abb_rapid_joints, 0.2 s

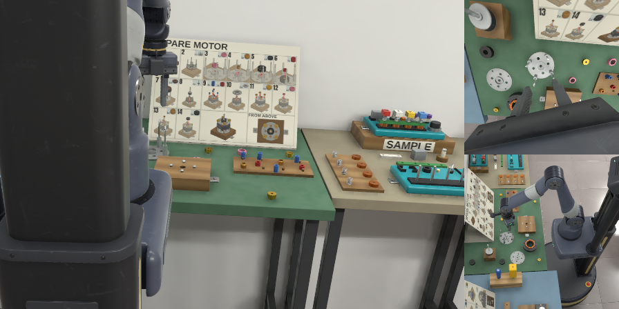R joints 5 31 97 0 52 -24, 465 -38 146, -1 0 -100, 33 -95 0, 43. Torso joints 521. Base. Camera -681 -148 491, 92 -8 -38, -6 -100 7
MoveAbsJ [5.4,31.4,97.3,-0.1,51.6,-24.4], vmax, fine, tool0;
g_MoveTo 43.3;
Set_torso [521.3];
Set_base [0.0,0.0,0.0];

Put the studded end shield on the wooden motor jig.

MoveAbsJ [3.7,34.6,95.9,-0.1,49.8,-23.6], vmax, fine, tool0;
